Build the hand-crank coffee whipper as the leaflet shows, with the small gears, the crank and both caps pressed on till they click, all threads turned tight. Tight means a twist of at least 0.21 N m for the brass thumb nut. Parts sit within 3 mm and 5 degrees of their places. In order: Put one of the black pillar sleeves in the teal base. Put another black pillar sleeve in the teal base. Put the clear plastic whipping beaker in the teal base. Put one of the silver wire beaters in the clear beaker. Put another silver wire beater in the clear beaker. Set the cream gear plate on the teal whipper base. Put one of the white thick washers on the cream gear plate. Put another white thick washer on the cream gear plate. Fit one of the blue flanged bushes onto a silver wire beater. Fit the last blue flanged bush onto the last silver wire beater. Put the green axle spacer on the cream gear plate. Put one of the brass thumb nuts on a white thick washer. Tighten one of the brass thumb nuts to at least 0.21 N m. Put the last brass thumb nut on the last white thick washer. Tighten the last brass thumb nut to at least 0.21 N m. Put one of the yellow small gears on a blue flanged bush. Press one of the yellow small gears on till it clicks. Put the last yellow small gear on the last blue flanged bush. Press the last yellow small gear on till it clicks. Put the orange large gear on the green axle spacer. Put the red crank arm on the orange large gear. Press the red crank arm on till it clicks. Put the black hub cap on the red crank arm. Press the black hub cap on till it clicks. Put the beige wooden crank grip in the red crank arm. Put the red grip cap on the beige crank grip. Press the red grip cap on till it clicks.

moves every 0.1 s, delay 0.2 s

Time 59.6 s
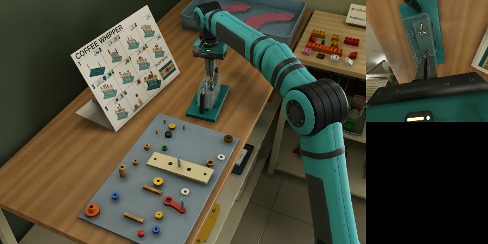C541 R527719564507600495406509533004

hold
hold
hold
hold
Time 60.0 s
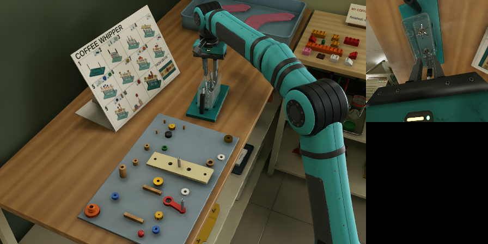C541 R527719564507600495406509533024

hold
R500485498500500500504
R499471495
R496461482
R492462468501501500500
R487474452
R484487444501502501500
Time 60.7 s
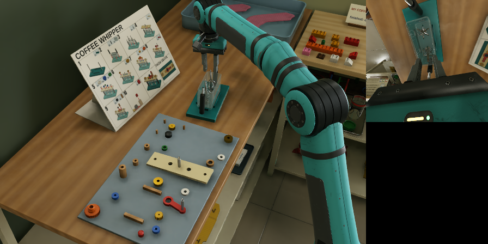C541 R527712563507600495406509533028

R482498439500502501500
R483501438500502501500
R482502437500502500500
R482502438
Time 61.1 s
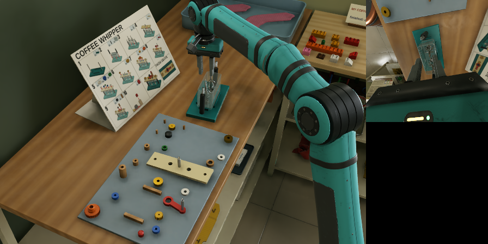C541 R521706545507600496407508535028

R482502438500502501500
R483502438501502501500
R483501438
R483501437500502501500
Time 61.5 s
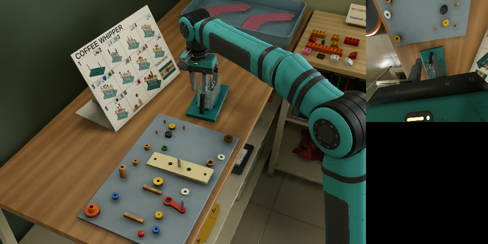C541 R514707523507600496407508537028

R482501438500502501500
R482502438
R482502438500501501500
R483502439500502501500
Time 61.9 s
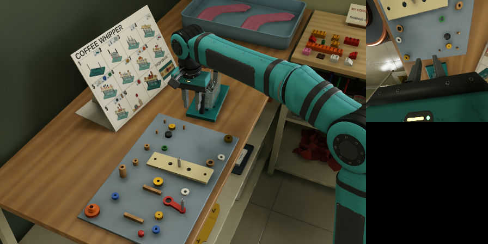C541 R508708502506600497408507539028

R484506444
R486512450500502500500
R490521462
R493528474
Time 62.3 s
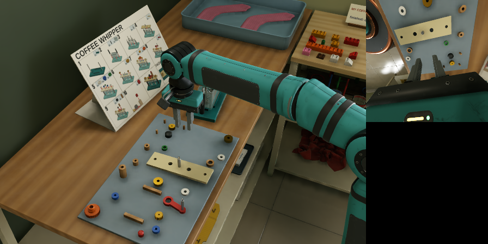C541 R501710481505600498409506541028

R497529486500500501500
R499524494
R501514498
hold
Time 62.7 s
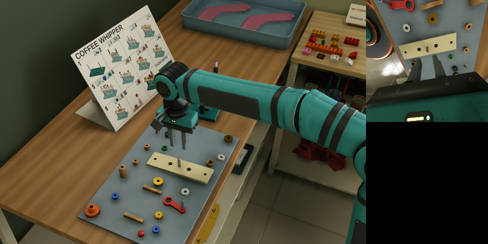C541 R498719470505600498409506542028

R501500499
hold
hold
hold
